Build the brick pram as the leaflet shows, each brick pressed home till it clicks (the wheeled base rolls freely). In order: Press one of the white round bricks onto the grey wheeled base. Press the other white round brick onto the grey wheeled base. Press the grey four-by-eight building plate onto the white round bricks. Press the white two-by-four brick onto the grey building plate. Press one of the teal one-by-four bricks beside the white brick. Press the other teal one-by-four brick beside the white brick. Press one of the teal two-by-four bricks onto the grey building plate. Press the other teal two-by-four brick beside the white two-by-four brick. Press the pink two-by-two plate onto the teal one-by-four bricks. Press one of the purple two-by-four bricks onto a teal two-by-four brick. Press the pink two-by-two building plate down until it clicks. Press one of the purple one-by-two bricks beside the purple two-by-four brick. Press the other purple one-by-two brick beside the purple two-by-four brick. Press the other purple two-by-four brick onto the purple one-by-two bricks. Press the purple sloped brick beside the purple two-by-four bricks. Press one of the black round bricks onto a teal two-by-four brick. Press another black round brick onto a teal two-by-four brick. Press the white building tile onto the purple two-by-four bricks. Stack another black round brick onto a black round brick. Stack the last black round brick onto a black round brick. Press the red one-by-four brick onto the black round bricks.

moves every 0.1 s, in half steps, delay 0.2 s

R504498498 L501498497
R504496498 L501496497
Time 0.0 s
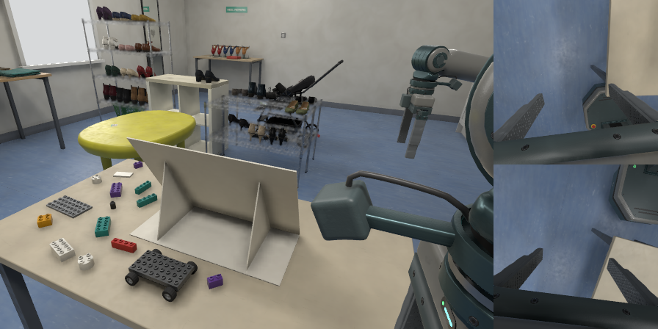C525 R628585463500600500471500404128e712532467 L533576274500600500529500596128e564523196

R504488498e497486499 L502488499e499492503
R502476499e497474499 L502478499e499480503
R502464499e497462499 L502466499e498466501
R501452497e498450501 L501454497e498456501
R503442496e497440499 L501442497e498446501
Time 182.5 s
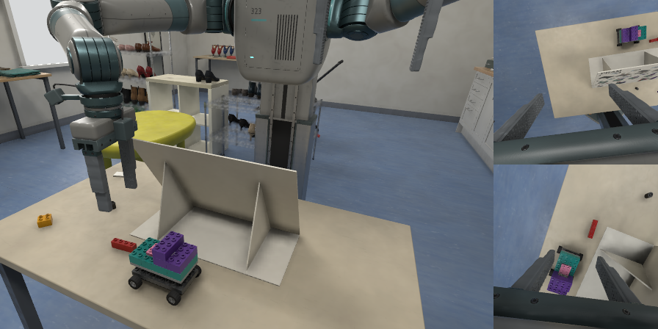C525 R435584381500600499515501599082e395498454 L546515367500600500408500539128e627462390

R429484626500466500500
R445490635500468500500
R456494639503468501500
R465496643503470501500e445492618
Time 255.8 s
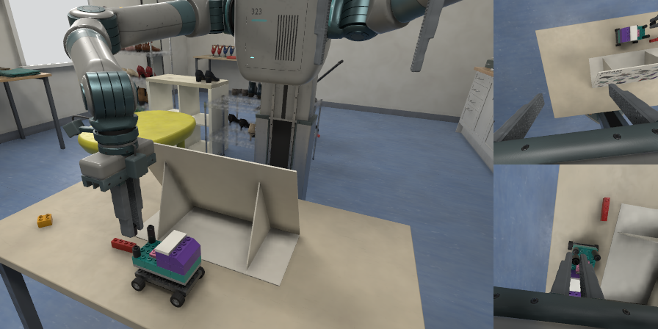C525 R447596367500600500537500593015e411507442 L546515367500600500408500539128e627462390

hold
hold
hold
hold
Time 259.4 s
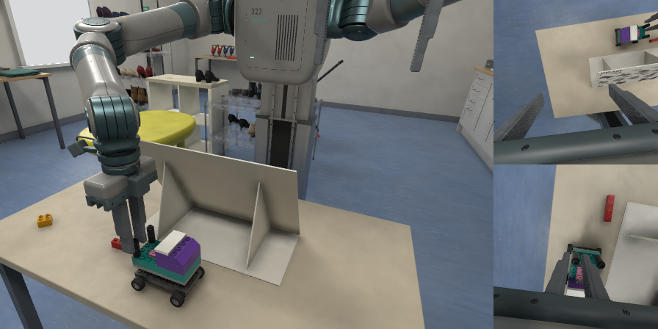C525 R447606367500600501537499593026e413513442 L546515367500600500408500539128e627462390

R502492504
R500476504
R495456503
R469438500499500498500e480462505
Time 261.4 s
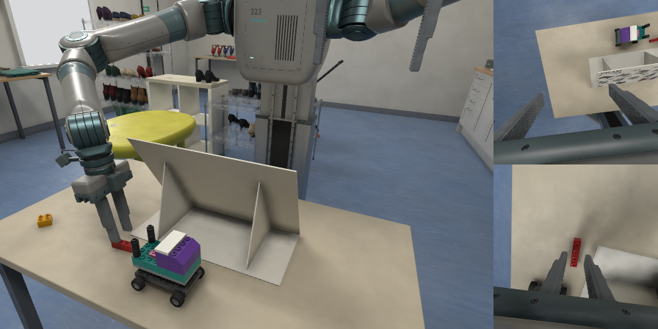C525 R427621394513599496530500595034e387521469 L546515367500600500408500539128e627462390

hold
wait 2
R502500499
Re505500493
hold
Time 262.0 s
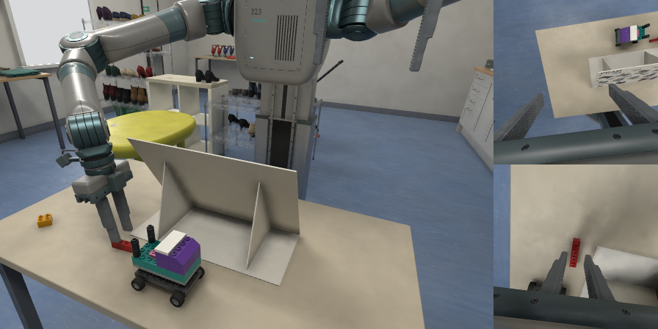C525 R427621395513599496530499595034e387522470 L546515367500600500408500539128e627462390

hold
hold
R500524500497500499500
R500548500
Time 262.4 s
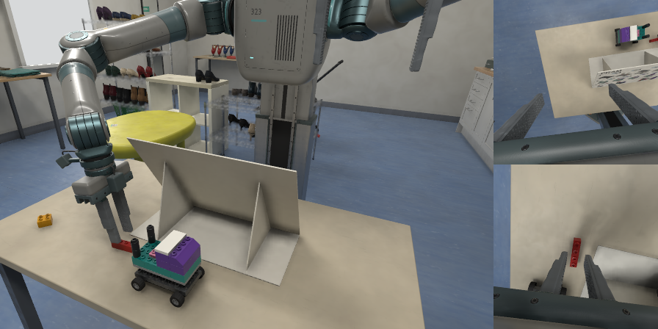C525 R428622394513599496530499595034e388521469 L546515367500600500408500539128e627462390

R500552500
R500534500
hold
R501504502500502500500
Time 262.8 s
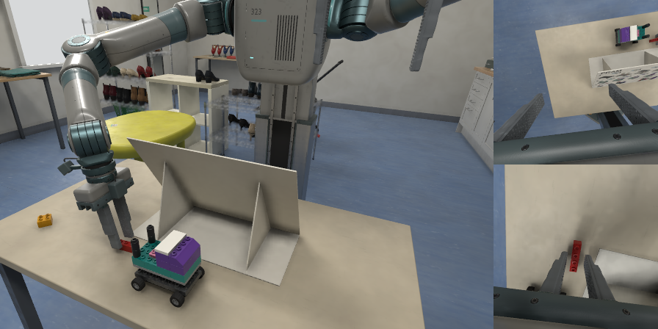C525 R428627394514599496530500595034e389525469 L546515367500600500408500539128e627462390

hold
R501498502500502500466
hold
hold
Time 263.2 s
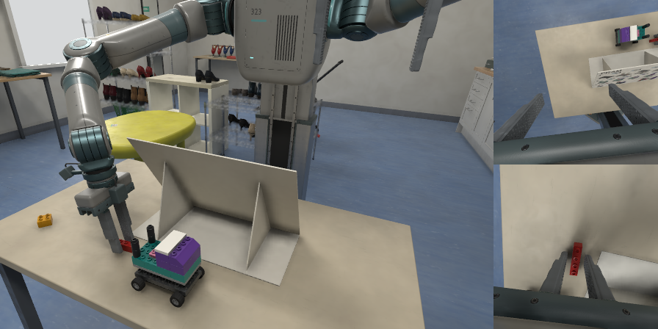C525 R428629394514599495531500595034e390526469 L546515367500600500408500539128e627462390

hold
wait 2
R502458490498484501500e501474484
R504418478499468503500
R510394459498444505500
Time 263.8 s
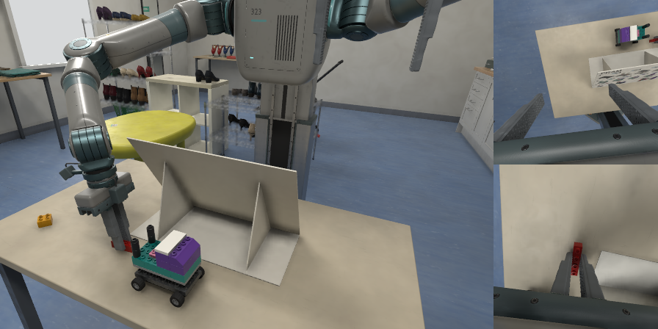C525 R428629394514599495531500595015e390526469 L546515367500600500408500539128e627462390

R514398448501428506500
R518408439501416506500
R517414433500412504500
R521416435502410504500e560460425
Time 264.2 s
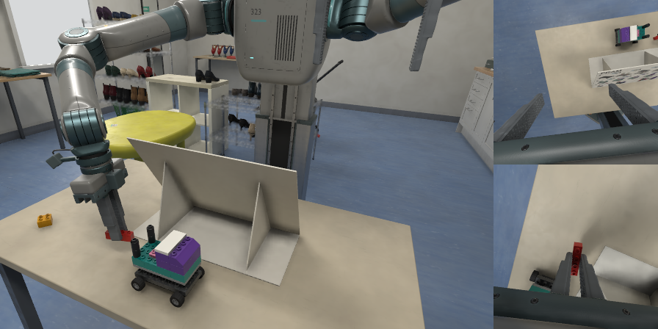C525 R429616389512599498508501600015e390518464 L546515367500600500408500539128e627462390

R526420440501410502500e563458425
R535424451501410502500
R547432460500410500500
R564442476502410499500
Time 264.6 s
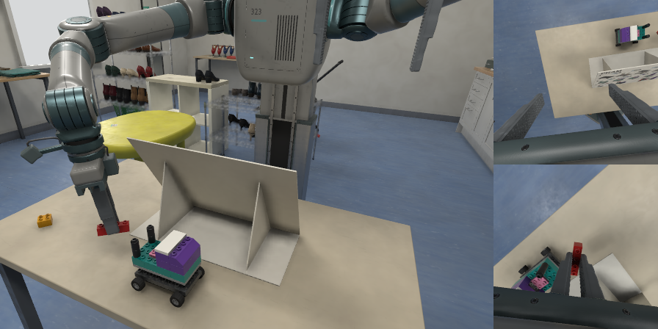C525 R431605379510599504466500594015e398511453 L546515367500600500408500539128e627462390

R578456490504412498500
R576484500505424497500
R565512505503440496500
R541526506503462496500
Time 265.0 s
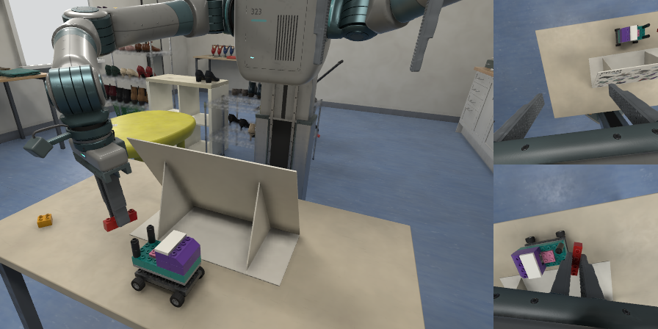C525 R441594373507599509421499562015e407507445 L546515367500600500408500539128e627462390

R521526505e524516486
R506516504
hold
hold
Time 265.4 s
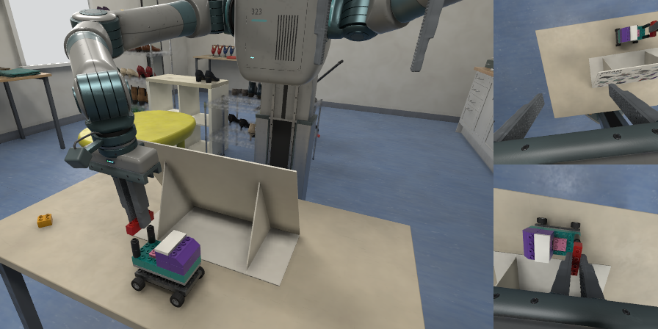C525 R449595373505599513408500539015e413509441 L546515367500600500408500539128e627462390

hold
hold
R498504501
R498508501
R498510501
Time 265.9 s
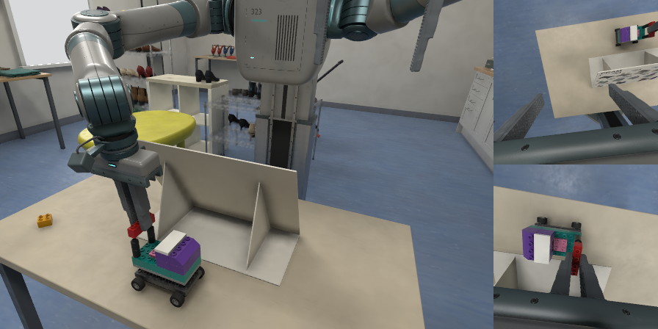C525 R450597373505599513407500538015e413509441 L546515367500600500408500539128e627462390

R499508503
R499506503
hold
R499502503
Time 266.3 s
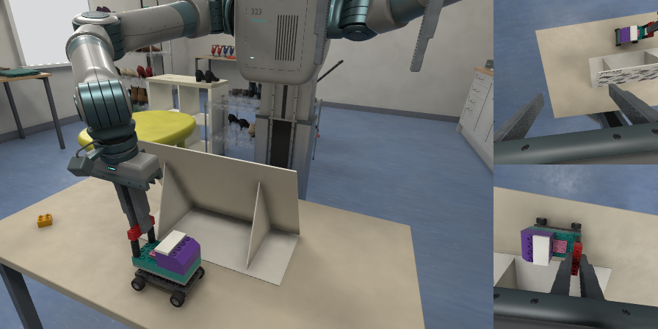C525 R449599373505599513408500538015e414510440 L546515367500600500408500539128e627462390

R499502503
R499504503
R499506503
hold
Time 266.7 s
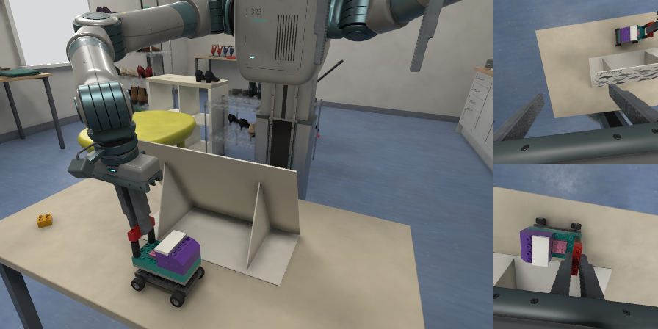C525 R449599373505599513408500538015e414510440 L546515367500600500408500539128e627462390

hold
hold
hold
R497506504
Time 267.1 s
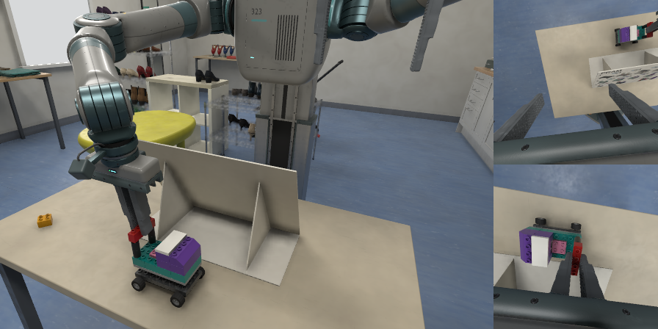C525 R450600373505599513408500538015e414511440 L546515367500600500408500539128e627462390

R497510504
hold
hold
hold
hold
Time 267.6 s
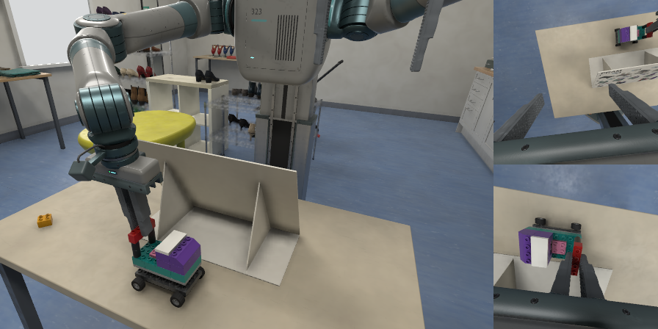C525 R449600373505599513407500538015e414511440 L546515367500600500408500539128e627462390

R499502503
R499498503500500500511
hold
hold
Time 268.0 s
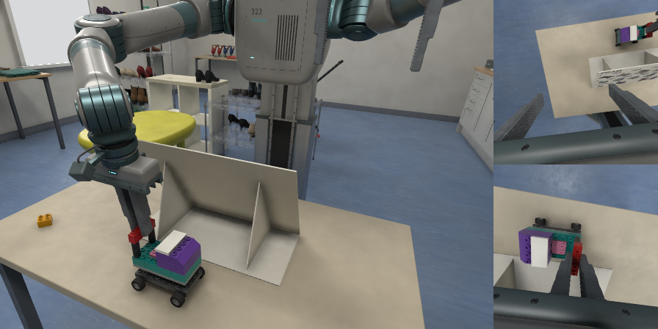C525 R450600373505599513407500538015e414511440 L546515367500600500408500539128e627462390

hold
R499492503
R499478503
R504462500498500501500
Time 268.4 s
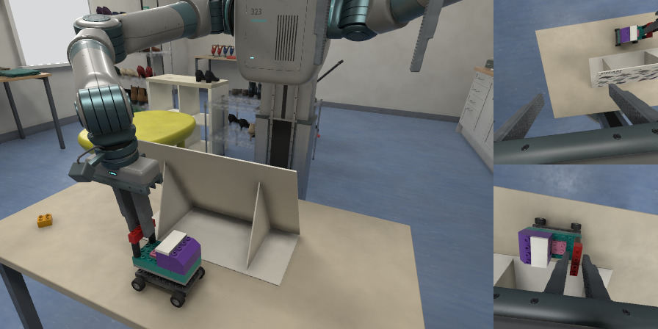C525 R450601373505599514407500538026e414511440 L546515367500600500408500539128e627462390

R529450490492500502500
R561452478485500505500e520466481
R588472466479500508500
R598492464478500509500
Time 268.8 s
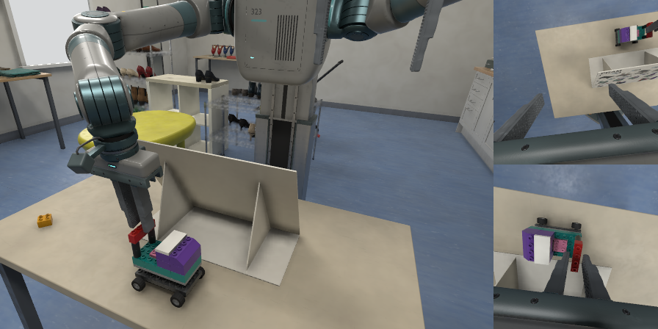C525 R450596372505599512408500538026e414509440 L546515367500600500408500539128e627462390

R576504473483500506500
hold
hold
R501500502498500501474
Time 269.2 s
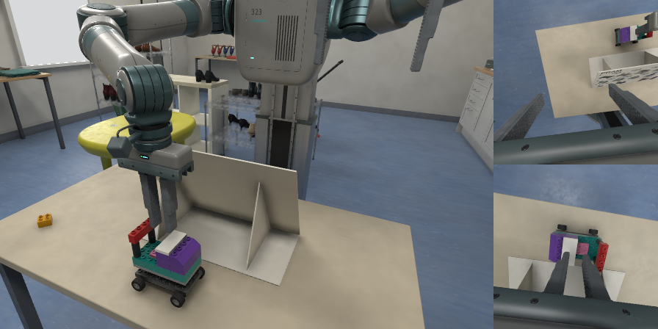C525 R464593367500600502407500538026e419506436 L546515367500600500408500539128e627462390

R497498504500500500500
hold
hold
hold
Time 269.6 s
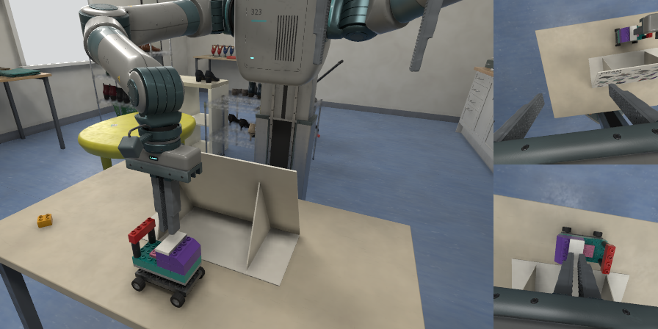C525 R466594366500600500407500538000e420506436 L546515367500600500408500539128e627462390

R499498503
hold
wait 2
R499518503
R501536502
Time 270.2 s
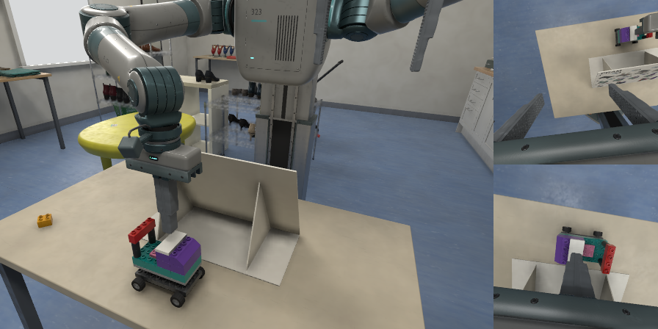C525 R466594366500600500407500538000e421506436 L546515367500600500408500539128e627462390

R501546502
R501544502
R499534503
R500530504
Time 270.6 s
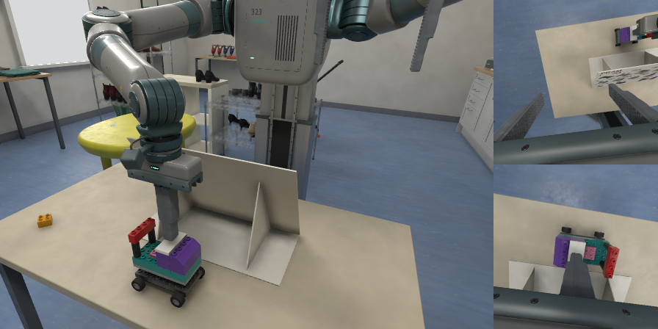C525 R466599366500600500407500538000e422509436 L546515367500600500408500539128e627462390

R498524505
hold
hold
hold
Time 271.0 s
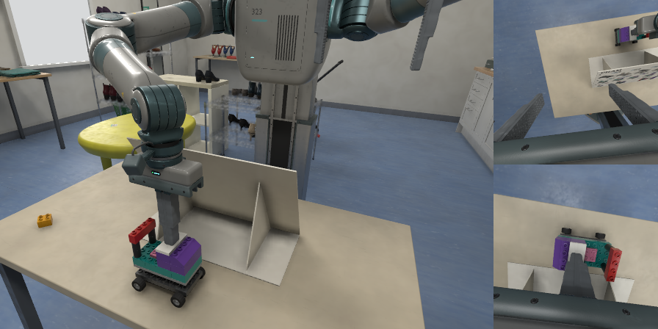C525 R466601366500600500407500538000e422511436 L546515368500600500408500539128e627462390

hold
hold
R497506504
R500486504500500500500
R501448515e482464505
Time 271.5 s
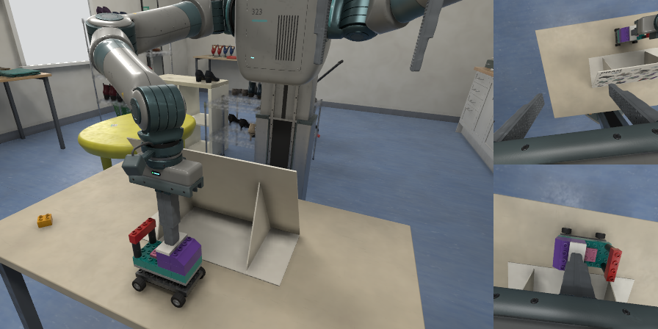C525 R467601366500600500407500538000e423511435 L546515368500600500408500539128e626462389

R503408532498500501540e463440512
R503386563498500501540e441426525
R503390595500500500540e430430535
R504404614502500499522
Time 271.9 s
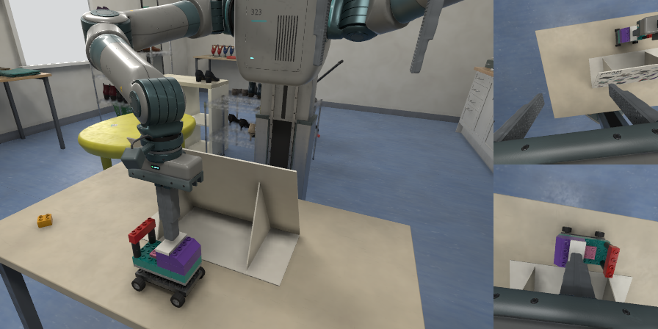C525 R467596367500600500407500538008e420507436 L546516366500600500408500539128e627462389

R502414615
R501438587502500499500
hold
R500486522
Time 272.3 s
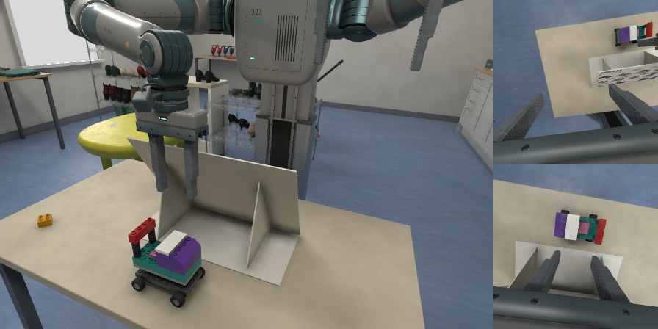C525 R467579382500600499407500538061e408496442 L546515367500600500408500539128e627462390

hold
hold
hold
hold
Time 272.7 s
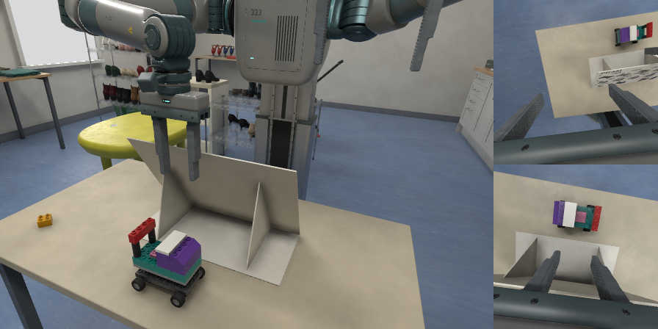C525 R467575388500600499407500538061e405494445 L546515367500600500408500539128e627462390

hold
hold
hold
hold
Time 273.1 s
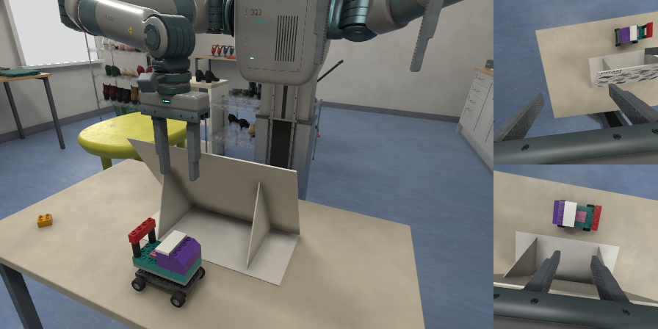C525 R467575388500600500407500538061e405494445 L546515367500600500408500539128e627462390

hold
hold
hold
hold
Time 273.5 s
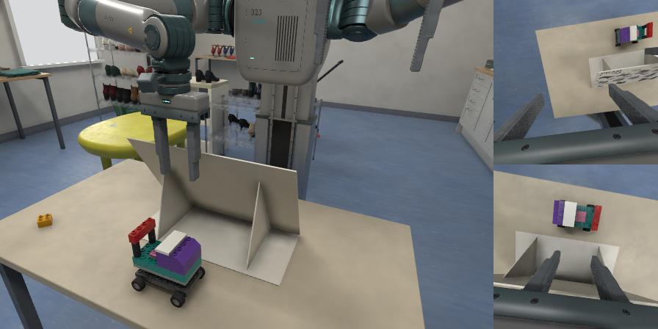C525 R467575388500600500407500538061e405494445 L546515367500600500408500539128e627462390

done
